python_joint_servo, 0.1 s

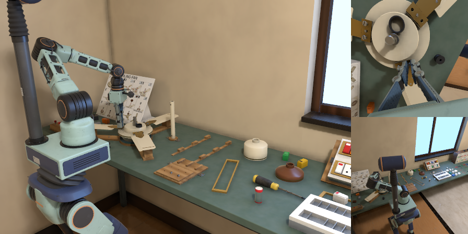R joints -85 58 -77 116 64 66 39, 405 213 94, -1 0 -100, -87 -49 0, 9. Torso joints 322. Base. Camera -651 -1167 689, 69 65 -31, 67 -74 -3
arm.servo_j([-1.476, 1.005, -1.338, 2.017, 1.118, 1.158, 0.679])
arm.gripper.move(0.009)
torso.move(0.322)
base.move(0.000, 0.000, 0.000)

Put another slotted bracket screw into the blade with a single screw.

arm.servo_j([-1.484, 1.006, -1.341, 2.023, 1.121, 1.149, 0.679])
arm.gripper.move(0.025)
